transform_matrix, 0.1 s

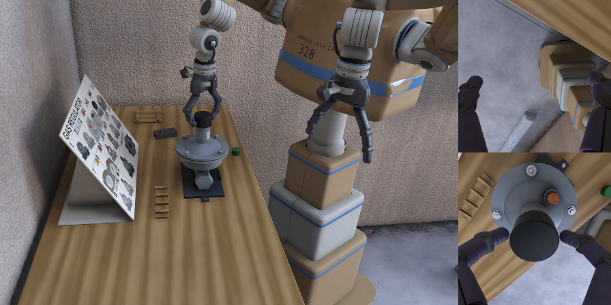R 427 -140 203, -1 0 -100, -99 -16 1, 59, tips 0 -38 138, 0 38 139. L 398 295 321, 0 0 -100, 0 -100 0, 126, tips 0 75 146, 0 -74 147. Base. Camera 1068 724 714, -57 -66 -49, -77 63 5
right matrix: 0.161 -0.987 -0.005 0.427 -0.987 -0.161 -0.004 -0.140 0.003 0.006 -1.000 0.203; gripper: 0.059; thumb: 0.000 -0.038 0.138; index: 0.000 0.038 0.139
left matrix: 1.000 0.000 -0.002 0.398 0.000 -1.000 0.000 0.295 -0.002 0.000 -1.000 0.321; gripper: 0.126; thumb: 0.000 0.075 0.146; index: 0.000 -0.074 0.147
base: 0.000 0.000 0.000

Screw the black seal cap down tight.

right matrix: 0.613 -0.790 -0.004 0.427 -0.790 -0.613 -0.007 -0.140 0.003 0.007 -1.000 0.203; gripper: 0.060; thumb: 0.000 -0.039 0.138
left matrix: 1.000 0.000 -0.002 0.398 0.000 -1.000 0.001 0.295 -0.002 -0.001 -1.000 0.321
